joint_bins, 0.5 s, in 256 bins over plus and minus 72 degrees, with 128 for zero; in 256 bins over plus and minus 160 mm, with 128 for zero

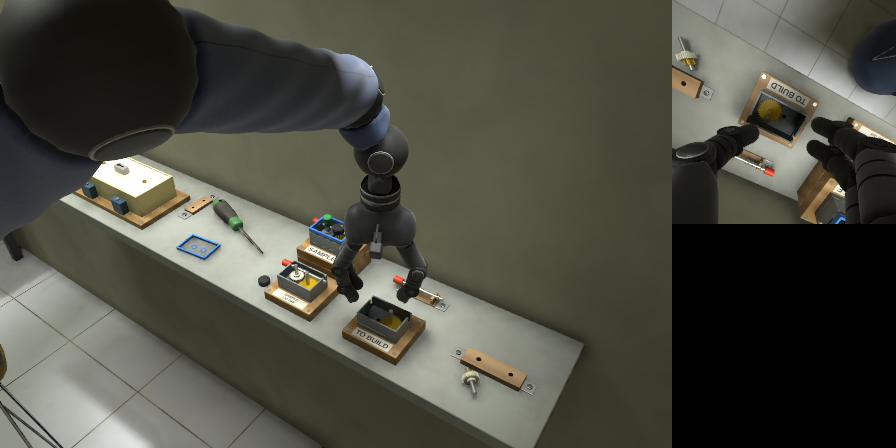R joints -13 127 -3 111 -58 27 7, 589 -648 103, 0 0 -100, -41 91 1, 60, tips 0 -42 179, 15 42 181, -15 40 181. Torso joints 614. Base. Camera 0 -1021 758, 63 49 -60, 59 -81 -4

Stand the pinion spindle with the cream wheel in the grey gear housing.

128 128 128 128 128 128 128 255 128 113 125 128 146 125 128 147 125 128 128 128 128
